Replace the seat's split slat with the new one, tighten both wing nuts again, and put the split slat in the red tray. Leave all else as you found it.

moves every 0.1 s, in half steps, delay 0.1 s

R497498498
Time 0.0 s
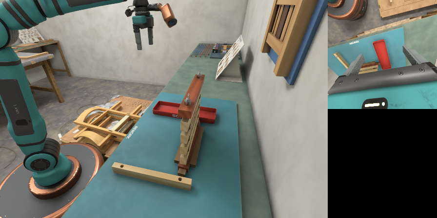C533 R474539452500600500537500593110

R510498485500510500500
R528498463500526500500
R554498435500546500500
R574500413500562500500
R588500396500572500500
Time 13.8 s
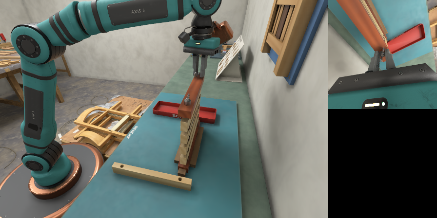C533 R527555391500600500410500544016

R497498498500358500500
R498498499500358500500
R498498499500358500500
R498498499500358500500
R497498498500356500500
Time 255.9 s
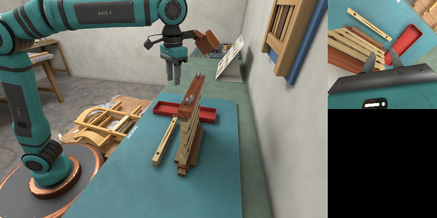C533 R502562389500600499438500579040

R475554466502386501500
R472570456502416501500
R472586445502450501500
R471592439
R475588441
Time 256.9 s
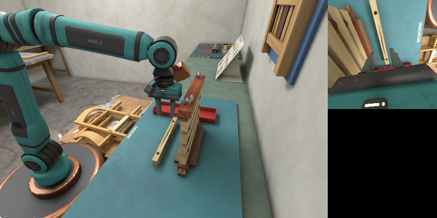C533 R495588373500600500406500533040

hold
hold
hold
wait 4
R498522499
R498550499
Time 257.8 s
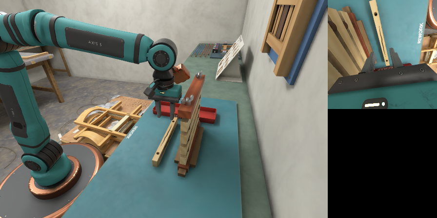C533 R495589373500600500406500533040

R498582499
R498600499
R496606499
R496602499
R496586499
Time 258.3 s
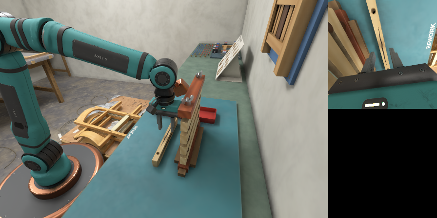C533 R495608373499600500406499534040

R498564499
R498540499
hold
hold
hold
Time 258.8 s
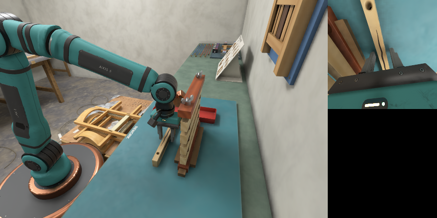C533 R495617373500600500406499533040

R497498501498500499460
hold
hold
hold
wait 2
R493470503500486500500
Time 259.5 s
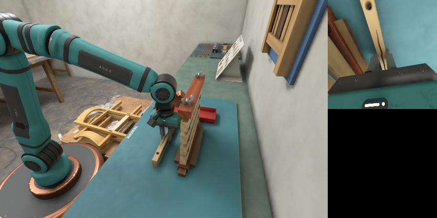C533 R494617373500600500406500534019

R484444509500470500500
R459426528500440500500
R432426550500414500500
R416432576502394501500
R417436596502386501500
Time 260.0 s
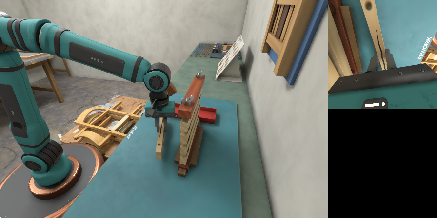C533 R488607378500600499400500500019

R438446615502382501500
R461456628502380501500
R495468635502378501500
R525480636502382501500
R558494627500402500500
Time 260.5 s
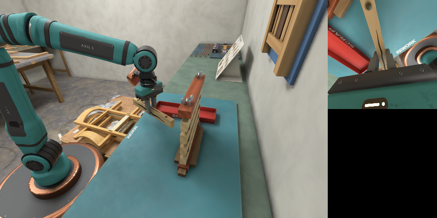C533 R479597401500600500431500427019

R582504614500430500500
R605510594500460500500
R621516571
R633520547
R633524528
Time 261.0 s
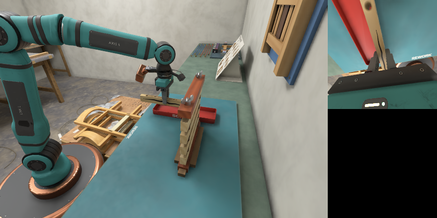C533 R501599422499600500465500406019

R616520512
R591516502
R556508497
hold
hold
